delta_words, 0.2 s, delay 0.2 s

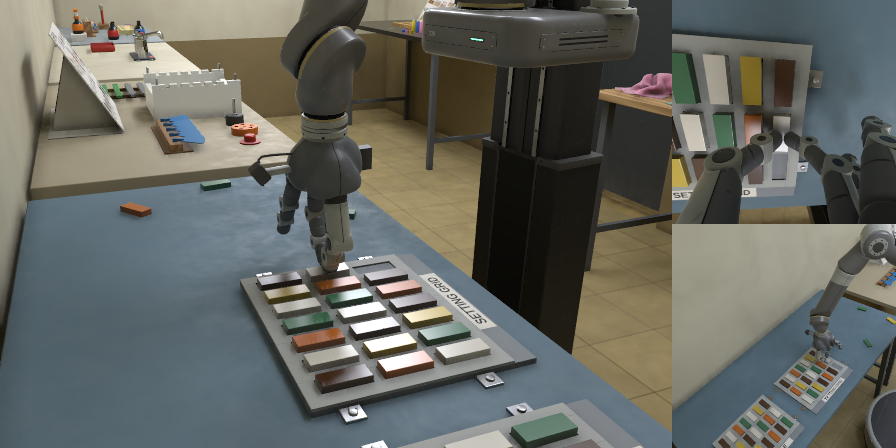R -14 375 835, 0 100 9, -36 -8 93, 1, tips 0 -14 176, 30 107 171, 0 10 178, -30 95 177. Base. Camera 419, 0 37 93, 100 0 0

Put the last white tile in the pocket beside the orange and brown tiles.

R down 3 away 3 tipnear 5 close 1t500508497i500500500m500487494r500500500 B500500500
